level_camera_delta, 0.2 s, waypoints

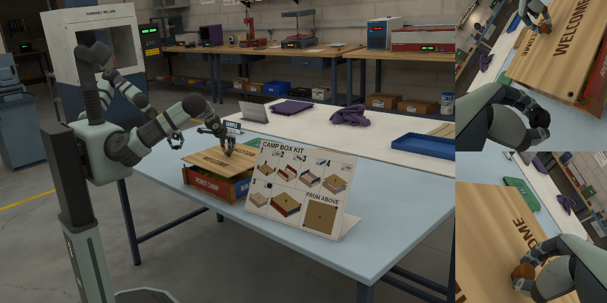R -63 649 1785, 0 100 2, 61 -2 79, 20, tips 13 22 104, 20 53 106, 5 56 105, -8 36 47. L -310 628 1864, -1 100 0, -95 -1 -31, 19, tips 12 -22 104, 20 -55 106, 5 -52 105, -8 -36 47. Base. Camera 1613, -3 34 94, 99 10 0

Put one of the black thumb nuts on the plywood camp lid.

R499515503501499500485t502523491i498489496m500488495r500499501 L500500500500499500485t504476492i497517494m500508497r500501501 B500500499
